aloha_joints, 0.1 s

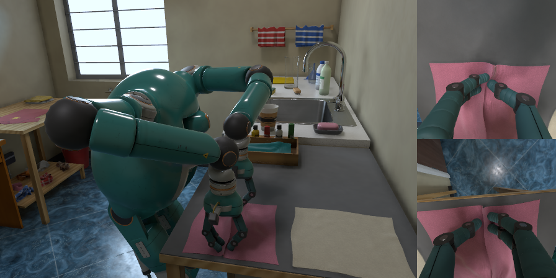R joints 82 105 -79 129 94 -69 -140, 341 -377 17, -1 1 -100, -100 -3 1, 9, tips 0 -17 146, 12 10 147, -12 9 147. L joints 119 5 -88 80 -79 75 100, 333 -193 17, 0 0 -100, 100 3 0, 2, tips 0 10 144, 12 -3 147, -12 -16 145. Torso joints 452. Base. Camera 516 -1000 524, -29 89 -35, 95 30 -4
[2.071, 0.082, -1.539, 1.401, -1.377, 1.308, 1.743, 0.02, 0.000, 0.010, 0.144, 0.012, -0.003, 0.147, -0.012, -0.016, 0.145, 1.424, 1.838, -1.385, 2.243, 1.645, -1.203, -2.435, 0.07, 0.000, -0.017, 0.146, 0.012, 0.010, 0.147, -0.012, 0.009, 0.147, 0.452, 0.000, 0.000, 0.000]

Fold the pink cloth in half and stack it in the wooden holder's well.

[2.070, 0.081, -1.540, 1.399, -1.378, 1.308, 1.741, 0.00, 0.000, 0.005, 0.142, 0.012, 0.005, 0.144, -0.012, -0.016, 0.145, 1.421, 1.836, -1.387, 2.241, 1.644, -1.201, -2.436, 0.00, 0.000, -0.012, 0.146, 0.012, 0.005, 0.147, -0.012, 0.005, 0.146, 0.452, 0.000, 0.000, 0.001]
